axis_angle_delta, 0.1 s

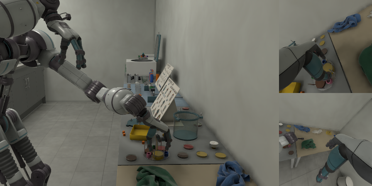R 527 -306 1298, -1 0 -100, 87 -50 -1, 119, tips 21 -14 152, 30 130 154, 6 130 155. L 881 -114 864, 1 0 -100, -93 -36 -1, 39, tips 21 -17 153, 22 -98 155, 9 -54 93. Base. Camera 978 -1233 1417, -17 96 -24, 98 18 1

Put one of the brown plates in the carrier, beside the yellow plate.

right position: 0.0 0.0 0.0; thumb: 0.0 0.0 0.0; index: 0.0 0.0 0.0; middle: 0.0 0.0 0.0
left position: -0.6 1.8 4.4; rotation: -0.04 0.45 -0.89 1.1; thumb: 0.0 0.0 0.0; index: 0.0 0.0 0.0; middle: 0.0 0.0 0.0
base: 0.0 0.0 0.0
